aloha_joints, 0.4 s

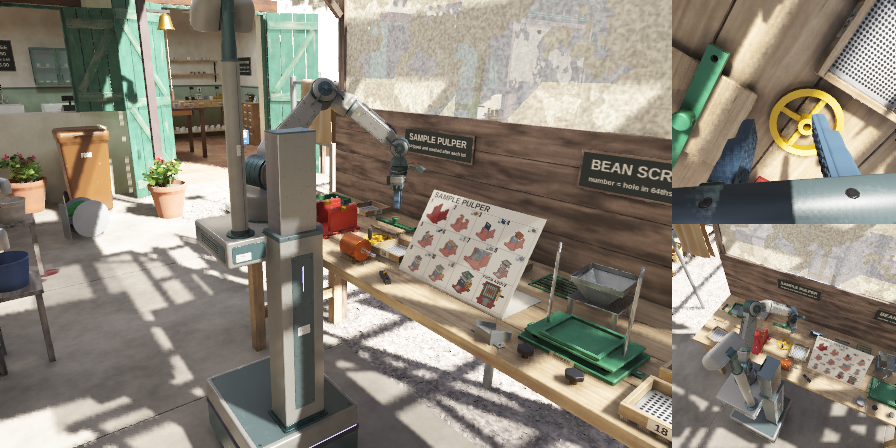R joints 75 44 -42 99 37 51 8, -69 -518 156, 0 -2 -100, -64 77 -1, 45. Torso joints 569. Base. Camera -1405 691 652, 78 -54 -31, -56 -83 0
[1.302, 0.769, -0.734, 1.722, 0.649, 0.893, 0.134, 0.41, 0.569, 0.000, 0.000, 0.000]

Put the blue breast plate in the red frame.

[1.507, 0.963, -0.777, 1.395, 0.751, 1.044, 0.425, 0.41, 0.568, 0.000, 0.000, 0.000]
